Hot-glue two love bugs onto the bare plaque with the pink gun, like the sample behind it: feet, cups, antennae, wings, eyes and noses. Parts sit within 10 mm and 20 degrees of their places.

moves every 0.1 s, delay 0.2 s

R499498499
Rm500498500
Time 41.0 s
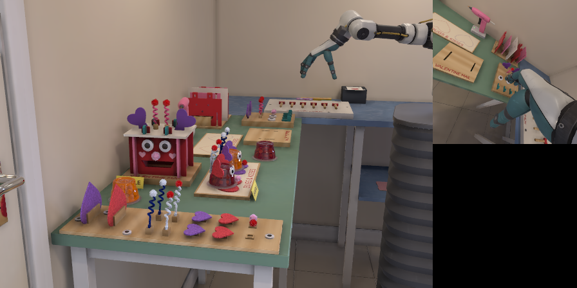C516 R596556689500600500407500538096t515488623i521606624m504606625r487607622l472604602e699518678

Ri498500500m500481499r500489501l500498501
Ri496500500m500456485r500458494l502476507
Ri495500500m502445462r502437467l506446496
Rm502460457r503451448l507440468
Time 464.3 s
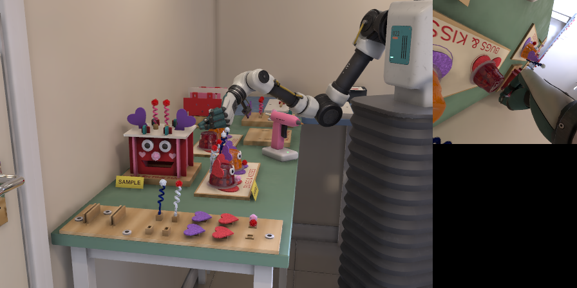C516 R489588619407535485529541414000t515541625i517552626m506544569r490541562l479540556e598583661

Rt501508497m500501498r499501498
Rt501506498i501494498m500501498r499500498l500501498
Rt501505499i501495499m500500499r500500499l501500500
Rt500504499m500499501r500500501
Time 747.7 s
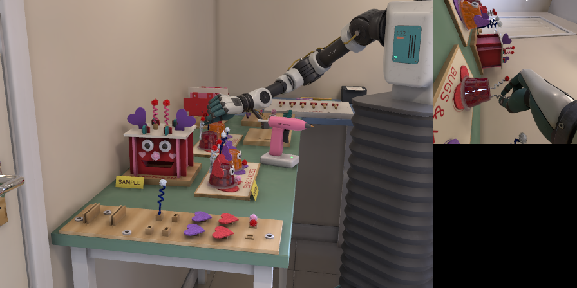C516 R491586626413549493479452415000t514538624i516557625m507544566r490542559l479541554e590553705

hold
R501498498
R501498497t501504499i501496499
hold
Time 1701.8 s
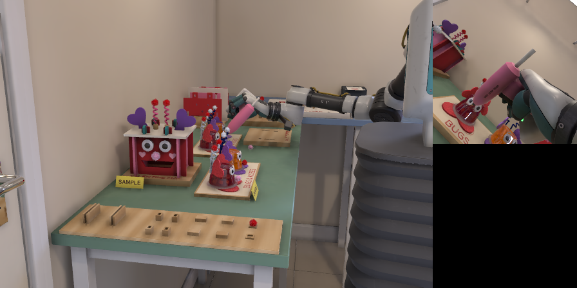C516 R509581628410543504457412479000t490529617i519530597m505534598r491524574l483525583e629567594

R493506500502498500500
R490507501503498500500i501502499
R490505500i501503500m500500499
R494500499501499500500m500501498
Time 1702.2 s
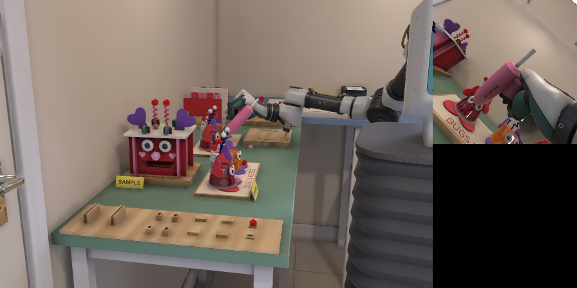C516 R507583629410543503457413477000t491530617i519530595m506534597r491524574l483525583e627568593

R498498498m499501497
Ri500500498
R501498499i499498497
hold
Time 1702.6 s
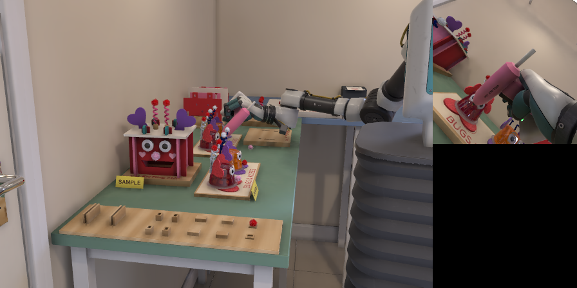C516 R505584629410543503458413476000t491530616i520533596m505536595r491524574l483525583e623568592

Ri500497493m501497491
Ri499496491m501494487
Ri499494489m501494489
Ri498494488m500495492
Ri498494488
Rt500506499i499495488
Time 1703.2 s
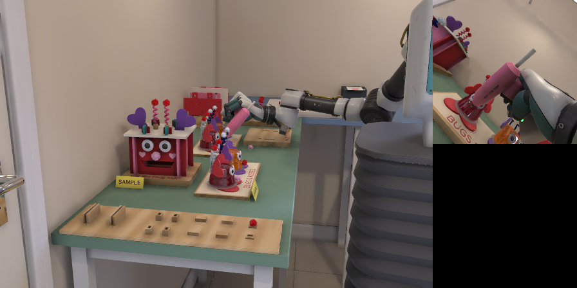C516 R505584629410543503458413476000t490530616i519531591m505534591r491523573l483525582e622568592

hold
hold
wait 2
Ri500499503m500501506
Ri501501506m500504509
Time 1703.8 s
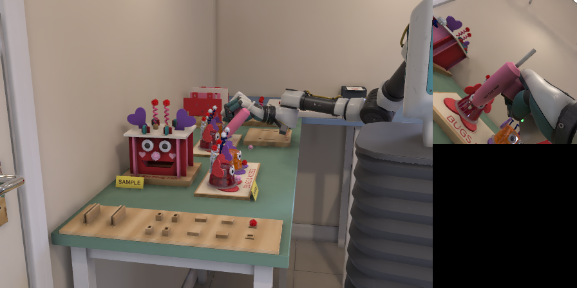C516 R505584629410543503458413476000t491530616i518528587m505534589r491523573l483525582e622568592

Ri501502507m500507511
Ri500502506m500506509
Ri500500505m500500505
Ri499499503m500497500
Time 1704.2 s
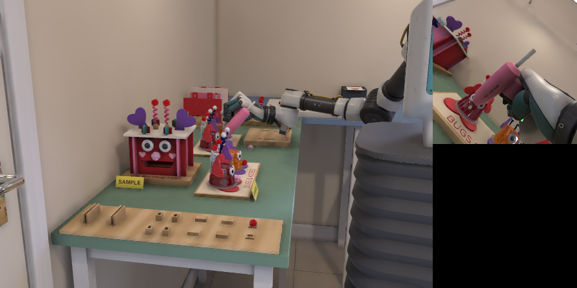C516 R505584629410543503458413476000t491530616i519529595m505539600r491524573l483525583e622568592

Ri500499503m500496498
hold
hold
hold
hold
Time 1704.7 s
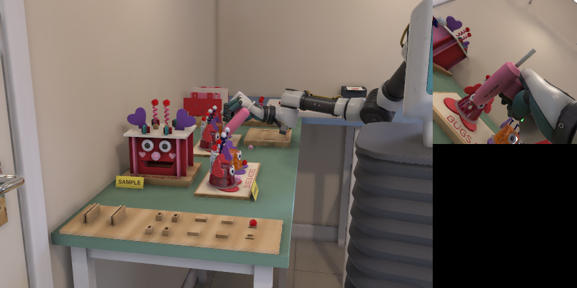C516 R505584629410543503458413476000t491530616i519529601m505536602r491524573l483525583e622568592

R509496497
R517494495498500499500
R527492484487496495500
R532491471472490491500
R535492459460485487500
R534494454453483484500
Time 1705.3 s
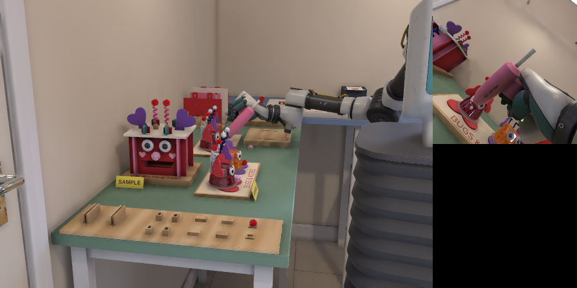C516 R510583627410545499456412480000t491530616i519529601m505536602r491524573l483525583e630567593

R533496449450480481500
R532497447449478478500
R531501446449477475500
R529505446450476473500
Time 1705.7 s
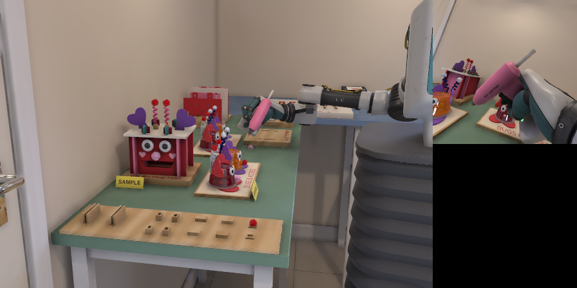C516 R524582609425547454440422518000t491530616i519529601m505536602r491524573l483525583e644563596

R526511450453476474500
R522516456459477477500
R514519470471483484500
R507518485486491491500
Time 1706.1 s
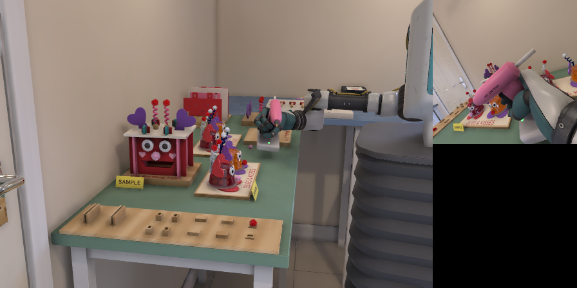C516 R536583588458522412412466533000t491530616i519529601m505536602r491524573l483525583e649564594

R501512495
R500505499
hold
hold
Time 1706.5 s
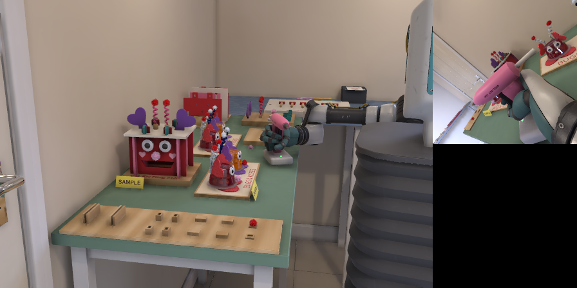C516 R541589580474502403404487526000t490530616i519529601m505536602r491524573l483525583e646571588

hold
R500500499500500500500t500504499r500500496l503499498
Rt500501500r500500499l501500499
Rt500499500i500501500m500501500r500501501l499501500
Rt499497500i500503501m500503501r499502501l499502501
Rt499495501i501508505m500507504r499504504l498505504
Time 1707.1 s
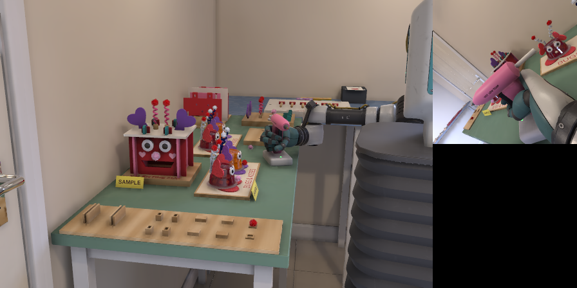C516 R541590580474503403404487525000t491529617i519529601m505536602r492524574l482525583e646571588

Rt507475505i502531519m499534518r497532534l495534524
R501499503t516465506i502539521m499538520r497561543l495554526
R505497521t523469504i501539516m500536514r497555533l495552516
R511494541t514491501i500528505m500524506r499530511l497531501
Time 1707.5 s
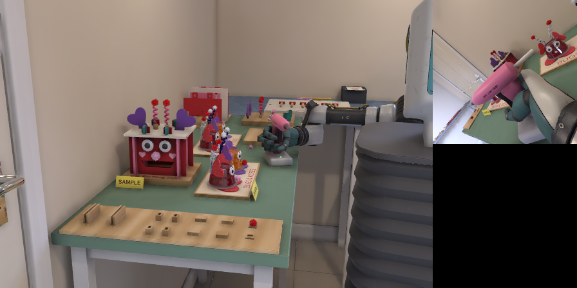C516 R541590580474503403404487525026t495512621i521549616m504557615r489541599l478546602e646571588

R514492554t508506500i500520501m500515502r500514502l499513497
R514491551t503510501i500513500m500508501l499508498
R509493533m500504500r500506501l499506498
Rt501502500i500503500r500503500
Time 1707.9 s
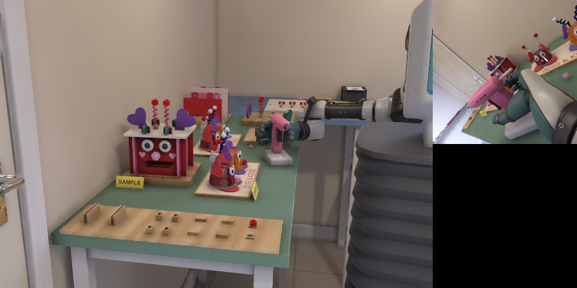C516 R545588595474503403404487526076t513498624i521587625m504589625r488588621l473589609e644567593

hold
hold
hold
Ri499501500m500499500
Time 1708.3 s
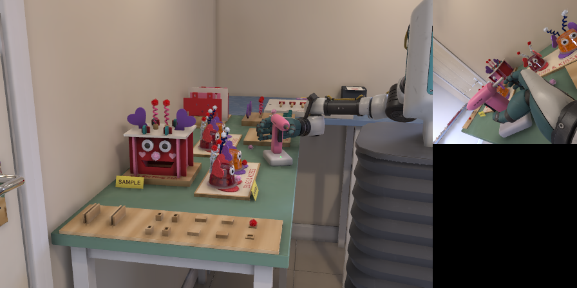C516 R546587601474503403404487525076t515501624i521592625m504592625r488592621l472594608e641564596

Rt500496500i498505500m500486497r500491499l500498501
Rt500492500i496509500m500466482r500471491l502479503
Rt500489499i495511498m501456460r501454469l506452490
Rt500491499i496508498m502469456r502460455l507449463
Rr502480457l505471454
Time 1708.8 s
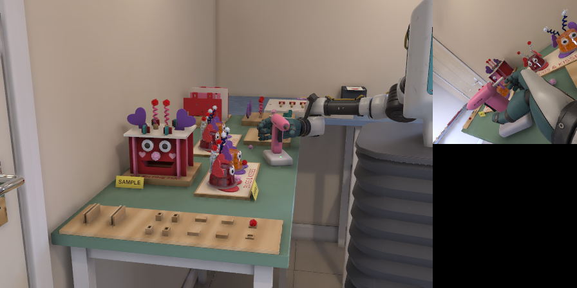C516 R546587601474503403404487525073t515495624i518601626m504565613r488570616l473579611e641564595

Rr501495477l500495467
Rm500500497
Rt500501500i500499500r500500497l500501494
R497499502512499502500t500511501i500488502m500500499
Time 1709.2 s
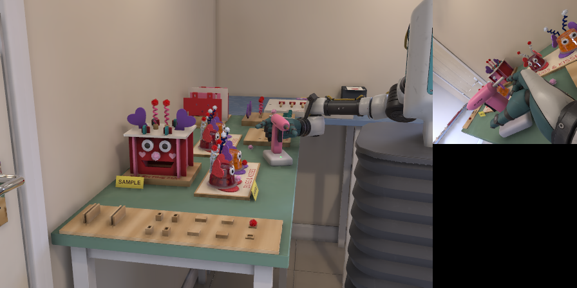C516 R546587601474503403404487525072t515488623i515606624m506543575r490540568l478539564e641564595

R492500506531496505500t500516501i500488501r500500499
R487501511548493509500t500514501i500485501
R484504515558489513500t500512500i500488500
R483506518561484517500t500513500i500487500
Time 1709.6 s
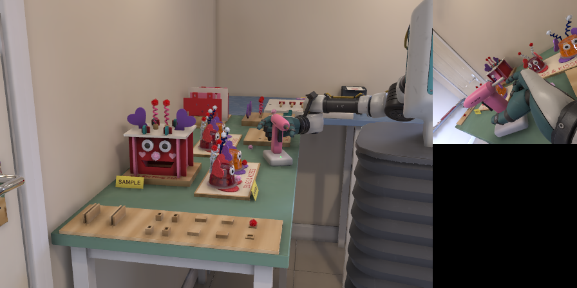C516 R545588602475517405404481521056t515498624i515595625m506543574r490540566l479539560e640563597

R483507520561479518500t500513500i500488500
R484508521558475517500t500511500i500488500
R484508521554473515500t500509500i500490500
R485508520549471512500t500507500i500495500
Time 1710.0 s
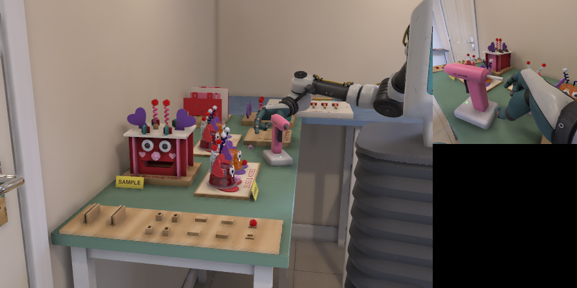C516 R539594611481581445413460471030t515516625i515577625m506543574r490540566l479539560e629561599

R485509519544470509500t500502500i500497500
R487509516536472505500
R488510512529476502500t501506499i501491499m500500499r500500499l500500499
R492512507519483500500t501501500i500499500m500501500r500501500l501500500
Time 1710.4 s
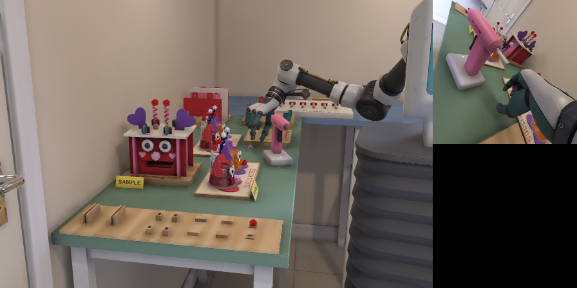C516 R533598620478597489435477427019t515523625i515571625m506543574r490540566l479539560e619563596

R496513503510491500500t500507499i500494499m500500499r500500499l500500499
R499512501t500498500i499503500m500500501r500500501l501500500
R499509500501500500500i499503500
R500505500l500500501
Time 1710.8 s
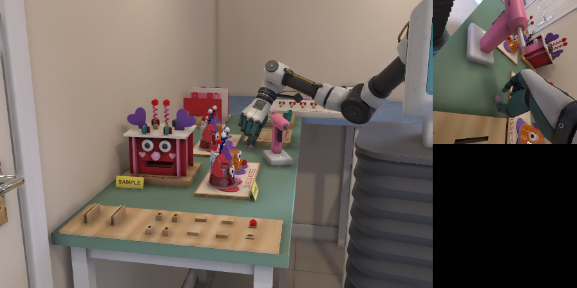C516 R529603625477597511456499410014t515526624i516566625m506544574r490540566l479539559e608565592

R500501499
hold
hold
hold
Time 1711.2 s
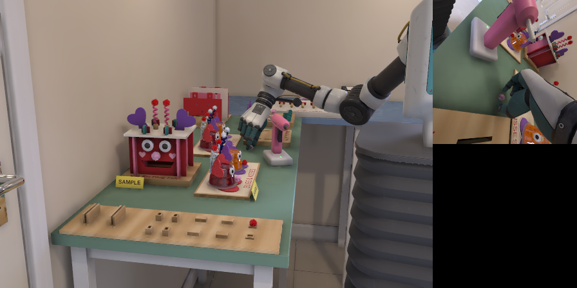C516 R529606625477597512456500410017t515524624i515569625m506543575r490540566l479539560e607565591

R501499499t500507500i500494500
Rt500511500i501489500
Rt500509500i501491500
R500499499t500504499i500496499m500500499r500500499l500500499
Rt501507498i501493498m500500497r500500497l501500497
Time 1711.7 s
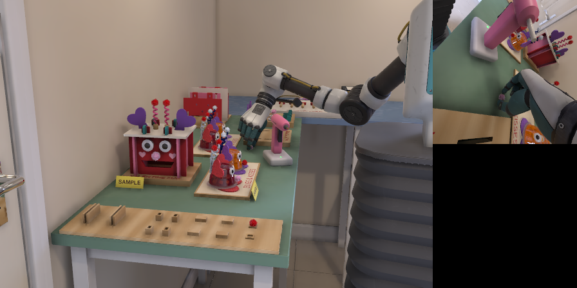C516 R529606625477597512456500410004t515533624i516561626m506543574r490540566l478539560e607565591

Rt501510497i502490497
Rm500500497r500500497l501501497
R501496499t500510497i501491497m500500497r500500497l501500497
R501489499i501491497m500500497r500500497l500500498
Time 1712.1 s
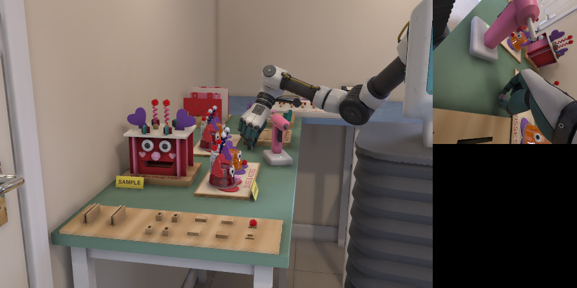C516 R529606625477597512456500410002t515534624i516559625m506544572r490540564l479539557e607565591

R499481498501499502500t501509497m500500497r500500497l500500498
R490480495503495510500m500500497r500500497l500500498
R479484491506490520500
R469491487508486528500m500500497r500501498l500501498
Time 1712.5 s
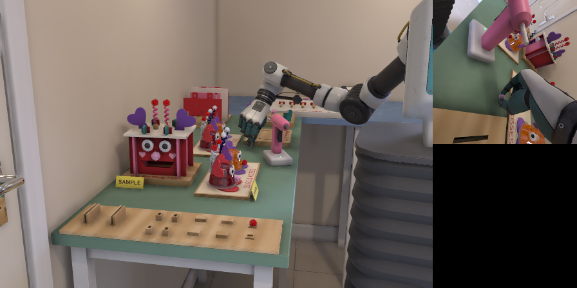C516 R528602625475596512457500410000t515535623i516558625m506544568r490540560l479540554e607565591

R465494485510485532500
R465499484511486532500t501508498m500500497r500501498
R468500486510489528500
R477504491506494518500m500501498r500501499l500501499
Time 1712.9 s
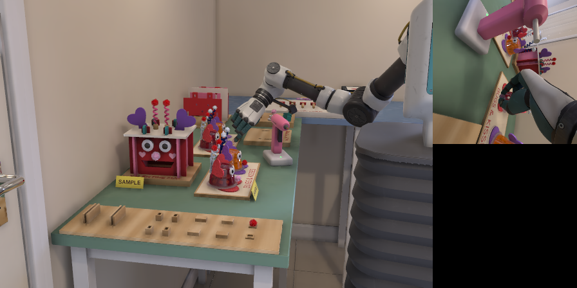C516 R514599620437576514476498403000t515536623i516558625m506544565r490541557l478541552e610567590

R486504497503497508500
hold
R499500499t501509497i501491497r499502499
hold
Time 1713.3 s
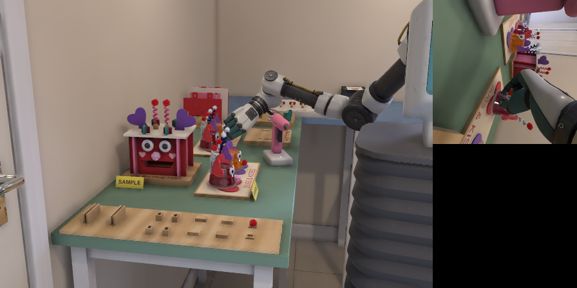C516 R507600618425564514482500402000t515536623i516558625m506545563r490541556l478542551e608569588

hold
hold
R499498499t501507498i501493498
R497499500t501505499i501495499
R495499500t501504499i501496499m500500501r500500501
